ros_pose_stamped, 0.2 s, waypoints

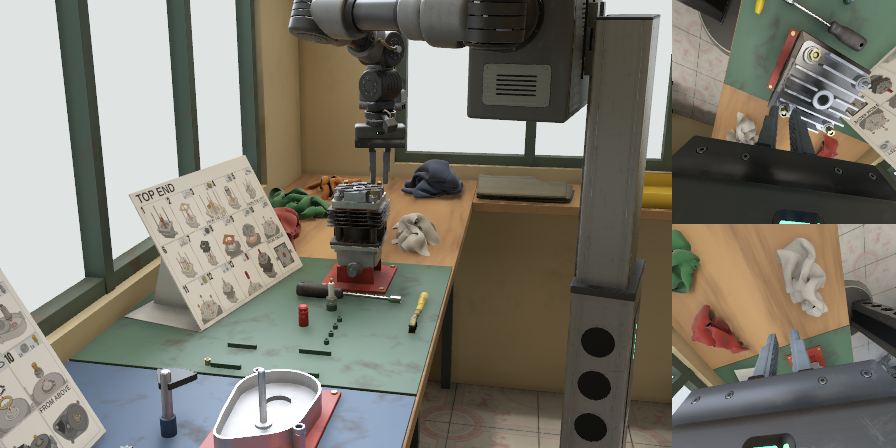R 491 -310 1083, 0 0 -100, -100 -7 0, 18. L 396 -57 1037, 1 1 -100, 91 41 1, 16. Base. Camera -261 1545 1435, 41 -87 -28, -90 -43 -1
right_pose: {position: {x: 0.4911, y: -0.3099, z: 1.0828}, orientation: {x: 0.731, y: -0.682, z: -0.001, w: 0.003}}
right_gripper: {position: 0.0176}
left_pose: {position: {x: 0.3964, y: -0.0566, z: 1.0375}, orientation: {x: 0.543, y: 0.840, z: 0.005, w: 0.003}}
left_gripper: {position: 0.0162}
base: {forward: 0.0000, left: 0.0000, turn_left: 0.000}

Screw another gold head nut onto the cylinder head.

right_pose: {position: {x: 0.4911, y: -0.3096, z: 1.0828}, orientation: {x: 0.731, y: -0.682, z: 0.000, w: 0.003}}
left_pose: {position: {x: 0.3963, y: -0.0567, z: 1.0382}, orientation: {x: 0.542, y: 0.840, z: 0.005, w: 0.003}}
left_gripper: {position: 0.0092}
